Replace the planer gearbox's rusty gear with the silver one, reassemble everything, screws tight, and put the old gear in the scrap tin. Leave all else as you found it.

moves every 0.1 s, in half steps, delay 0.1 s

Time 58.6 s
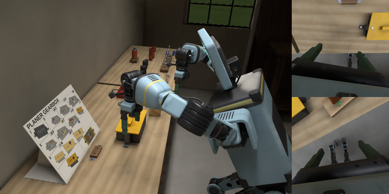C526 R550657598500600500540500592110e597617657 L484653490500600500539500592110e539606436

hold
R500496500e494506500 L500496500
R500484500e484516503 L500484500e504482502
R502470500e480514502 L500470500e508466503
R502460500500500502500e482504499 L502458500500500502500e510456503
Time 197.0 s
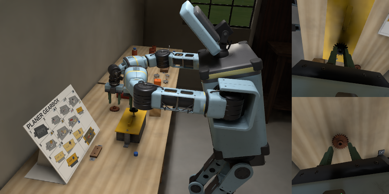C526 R453694621500600500599500484047e526621640 L485675569500600501401500516020e498616493

L500520500
L500522500
L500522500
L500520500
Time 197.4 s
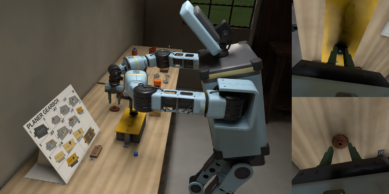C526 R453694621500600500599500484047e526621640 L485680569500600500401500516020e499618493

L500516500
L500510500
hold
hold
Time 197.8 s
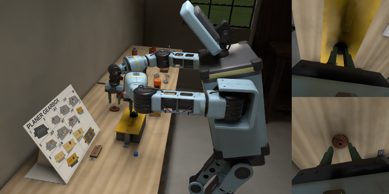C526 R453694621500600500599500484047e526621640 L485682569500600500401500516020e499620494

hold
L500500500
hold
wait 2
L498500500500500500515
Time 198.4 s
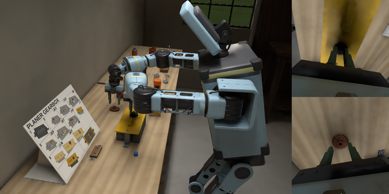C526 R453694621500600500599500484047e526621640 L485682569500600500401500516020e499620493

hold
hold
hold
hold
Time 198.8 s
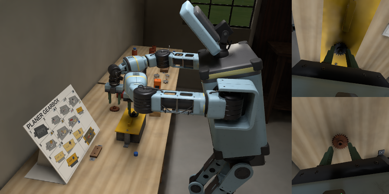C526 R453694621500600500599500484047e526621640 L485682569500600500401500516035e499620494

L502490500
L502476500500500500511
L501460494500502500500
L501452484
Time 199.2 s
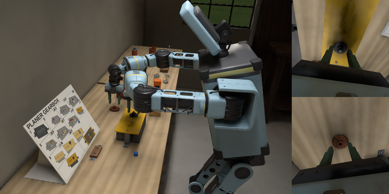C526 R453694621500600500599500484047e526621640 L485678569500600500401500517046e498618493

L505468455500504500500
L507492424500506500500
L508508401500506498500e496498401
L508512393500508498500
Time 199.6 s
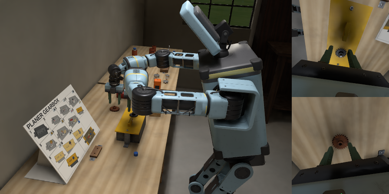C526 R453694621500600500599500484047e526621640 L486674557500600501402500520046e497616483

L510512393500508500500
L512514392500508500500
L510514393498508498500
L508518393498508498500e532502401
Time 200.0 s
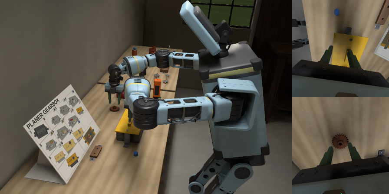C526 R453694621500600500599500484047e526621640 L489676534500600501403499526046e499617460

L509534399500508500500e537506407
L509550407500508500500
L508568430498508498500
L503572457500508500500
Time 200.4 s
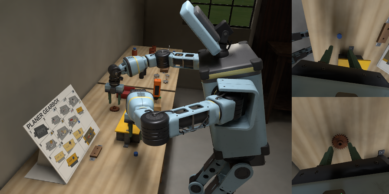C526 R453694621500600500599500484047e526621640 L491687511500600501405500533046e509621437

L503560479500506500500
L501538492
L500518498
hold
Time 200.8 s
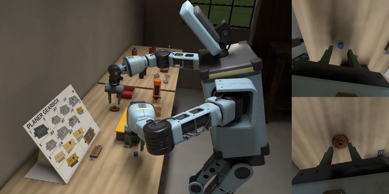C526 R453694621500600500599500484047e526621640 L492696508500600501406500535046e511625435

hold
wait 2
R500508500500500502488 L498508500498502500488
R500518500 L498518500
R500528502502502500500 L498530500
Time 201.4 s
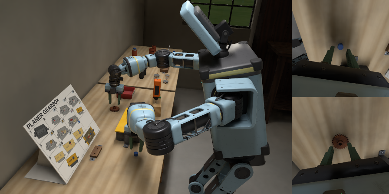C526 R453695621500600500599500484035e526622640 L491698508500600500407500536034e510627435

R500532500 L498536500
R500528500500500500500 L500530500e499508504
R500518500 L500520500
R500510500 L500508500500500500500
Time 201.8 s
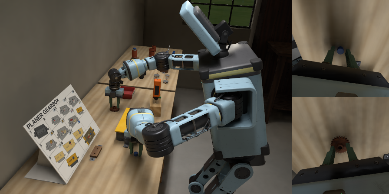C526 R453701621500600500599500483035e526625638 L491705508500600500407500536034e510629436

R500504500
hold
R500498500500500500465 L500500500500500500466
hold
